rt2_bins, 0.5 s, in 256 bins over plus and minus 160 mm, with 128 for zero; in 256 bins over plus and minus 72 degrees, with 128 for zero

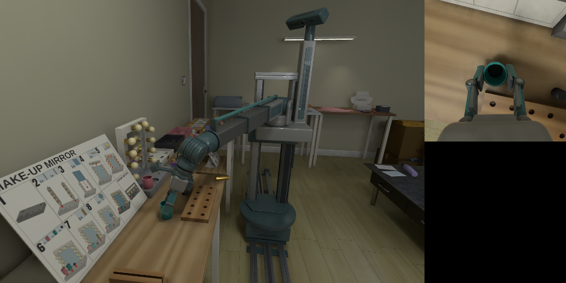R 954 -452 43, 10 -42 -90, -96 -26 2, 40. Base. Camera 1605 -189 492, -94 -15 -29, -16 99 1

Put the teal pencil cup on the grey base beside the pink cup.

0 123 126 146 128 128 127 159 128 128 128
